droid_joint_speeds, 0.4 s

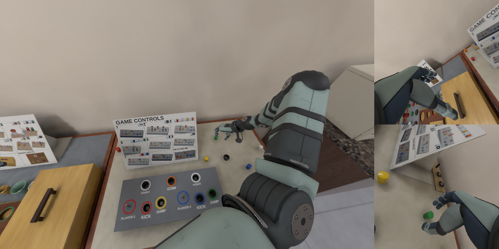R joints 135 49 -32 104 -33 -7 -76, 403 -440 893, 0 1 -100, 91 43 0, 45, tips 13 10 105, 20 68 105, 5 68 105, -8 34 56. L joints 161 67 55 119 81 -9 -41, 437 330 1196, 1 1 -100, -100 -1 -1, 81, tips 13 10 103, 18 -89 104, 3 -89 105, -11 -90 102. Torso joints 789. Base. Head -30 49. Camera 121 -39 1519, 57 -32 -76, -49 -87 0

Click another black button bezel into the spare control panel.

[-0.29, 0.35, 0.30, -0.78, 0.21, -0.19, 0.47, 0.44, 0.000, 0.000, 0.000, 0.000, 0.000, 0.000, 0.000, 0.000, 0.000, 0.000, 0.000, 0.000, 0.00, 0.00, 0.00, 0.00, 0.00, -0.01, 0.00, 0.00, 0.000, 0.000, 0.000, 0.000, 0.000, 0.000, 0.000, 0.000, 0.000, 0.000, 0.000, 0.000, -0.002, 0.000, 0.000, 0.000, 0.00, 0.00]
